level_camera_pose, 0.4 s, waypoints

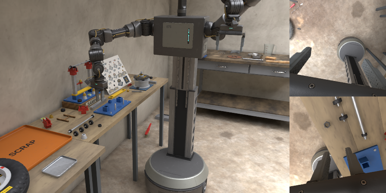R -295 612 1595, 0 100 0, -83 0 56, 34. L 444 247 1376, 0 100 0, -92 0 39, 110. Base. Camera 785, 0 35 94, 100 0 0
R426653649500600500417500556034 L611562594500600500408500539110 B500500500

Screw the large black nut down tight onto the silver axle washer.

R426653650500600500417500556034 L611561595500600500408500539110 B514500507
